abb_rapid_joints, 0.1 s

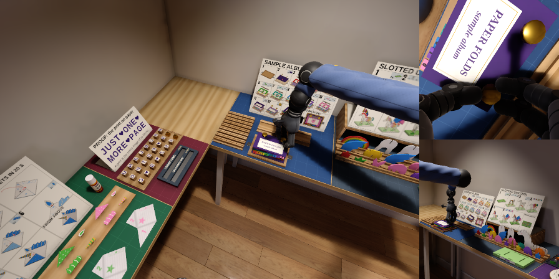R joints 76 42 -90 87 -80 -10 125, 811 -298 834, 0 0 -100, 99 16 0, 15, tips 0 -20 158, 15 17 160, -15 17 159. Torso joints 775. Base. Camera 135 1 1588, 66 6 -75, 9 -100 0
MoveAbsJ [76.0,41.7,-89.7,86.8,-80.4,-10.2,125.0], vmax, fine, tool0;
g_MoveTo 14.7;
Set_thumb [0.0,-20.0,158.0];
Set_index [15.2,17.0,159.7];
Set_middle [-15.2,17.5,159.1];
Set_torso [774.6];
Set_base [0.0,0.0,0.0];

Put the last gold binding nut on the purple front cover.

MoveAbsJ [74.4,41.4,-87.2,86.2,-81.8,-11.4,147.6], vmax, fine, tool0;
g_MoveTo 0.5;
Set_thumb [0.0,-15.1,155.9];
Set_index [15.2,13.4,157.6];
Set_middle [-15.2,14.6,158.0];
Set_torso [775.6];
